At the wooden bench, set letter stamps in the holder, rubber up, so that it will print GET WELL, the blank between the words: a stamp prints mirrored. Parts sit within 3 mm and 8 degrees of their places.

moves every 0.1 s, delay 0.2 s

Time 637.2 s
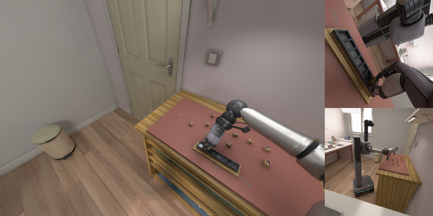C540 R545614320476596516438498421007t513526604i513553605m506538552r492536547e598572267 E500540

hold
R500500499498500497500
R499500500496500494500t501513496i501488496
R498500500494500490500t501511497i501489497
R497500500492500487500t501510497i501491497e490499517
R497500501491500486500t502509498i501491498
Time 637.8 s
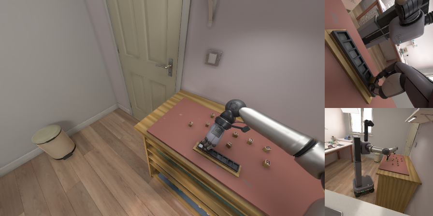C540 R545615320480597514438498422007t513526604i513553605m506538552r492536547e597571268 E500540

R497500501491500487500t502507498i501493498m500500501
R498500501493500489500r500500501
R498500500495500492500t501506498i501494498m500500502r500500502
Rt501505499i501495499m500499503
R499501499t501507498i501492498r500499502
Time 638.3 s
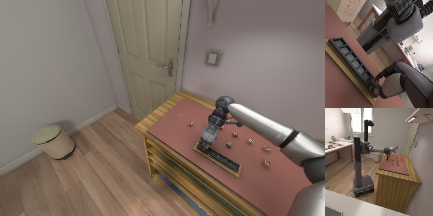C540 R545615321497600502438500422008t513526605i513554605m506538553r492536547e593570275 E500540

R499502499t502512497i502488497m500500501
R499503499t502513496i502487496m500501499r500500499
R499504499t502510497i502490497
R499505500i501491497m500501498
R500505500t502509498i501492498
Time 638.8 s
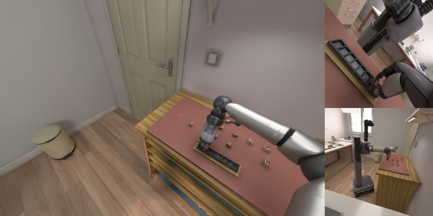C540 R545616321500600500438500422008t513525604i513554605m506537554r492535548e592570276 E500540

Rt500510498
Rt500508498i501493498m500499501r500500501
Rm500499502
Rm500499503r500499502
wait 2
Rm500500501r500500501
hold
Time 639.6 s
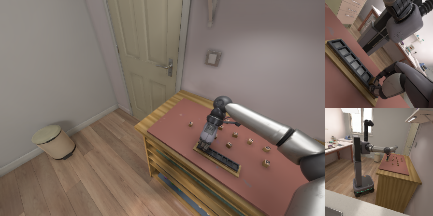C540 R545616321499600500438500422008t512525605i513554605m506537556r492535550e592570277 E500540

Rm500500501r500500501
hold
hold
hold
Rm499500501
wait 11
R500503500m500500499
Rr500500499
hold
R499502500m500500499
Rr500501499
Rm500501499
R499501500m500501499
Rr500500499
Rm500500499
R500501500
hold
hold
hold
hold
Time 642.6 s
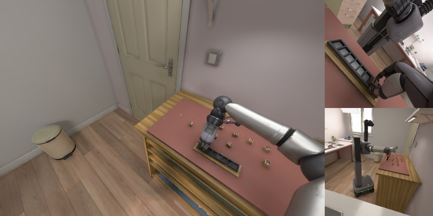C540 R545616321500600500438500422008t513525605i513554605m505537554r492535548e592570276 E500540

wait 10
Rt500504499i501496499
Rt500501500i500499500
Rt500499500i500501500
Rt500497500i500503500
Ri500502500
hold
Ri500501500
hold
Rt500499500
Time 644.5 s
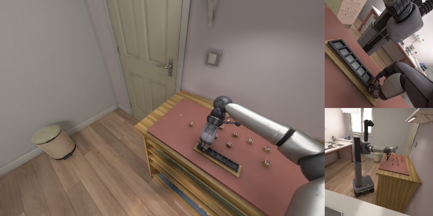C540 R545616321500600500438500422012t513523604i513556605m505537554r492535548e592570276 E500540

hold
hold
Rt500499500
Ri500499500
hold
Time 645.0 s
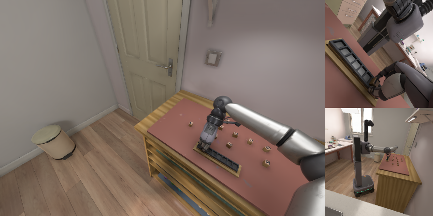C540 R545616321500600500438500422013t512522604i513557605m505537554r492535548e592570276 E500540

hold
Ri500499500
hold
Rt501501500
hold
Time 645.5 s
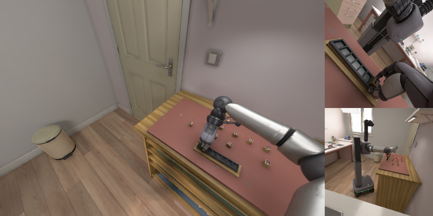C540 R545616321500600500438500422014t512521604i513557605m505537554r492535548e592570276 E500540

hold
Rt500502500
Ri500499500
hold
hold
hold
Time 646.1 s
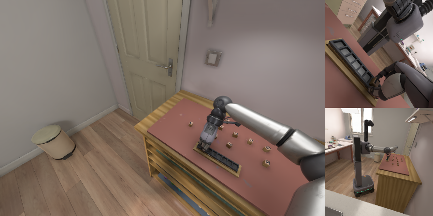C540 R545616321500600500438500422013t513522604i513556605m505537554r492535548e592570276 E500540

hold
hold
hold
hold
hold
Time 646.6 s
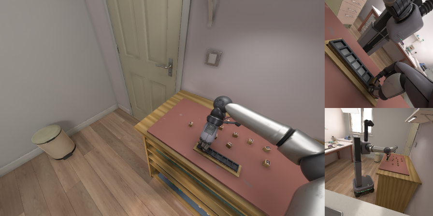C540 R545616321500600500438500422012t513522605i513556605m505537554r492535548e592570276 E500540

Rt499500500
hold
hold
hold
hold
hold
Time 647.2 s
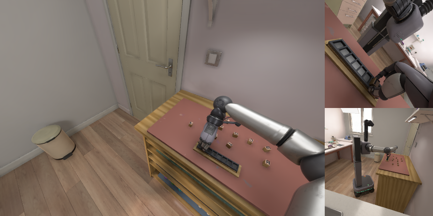C540 R545616321500600500438500422012t512522604i513556605m505537554r492535548e592570276 E500540

hold
Ri499500499
hold
Rt501500500
hold
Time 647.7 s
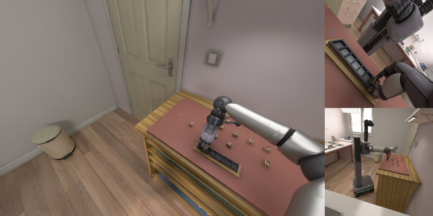C540 R545616321500600500438500422012t512522604i512556605m505537554r492535548e592570276 E500540

hold
Ri500500501
hold
hold
hold
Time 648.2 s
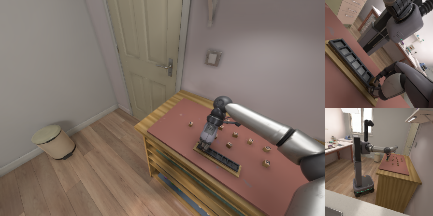C540 R545616321500600500438500422013t513522605i512556605m505537554r492535548e592570276 E500540

hold
hold
hold
hold
hold
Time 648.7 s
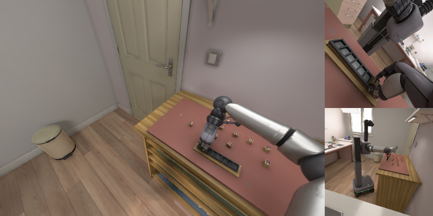C540 R545616321500600500438500422013t513522605i512557605m505537554r492535548e592570276 E500540

Rt499501500
hold
hold
hold
hold
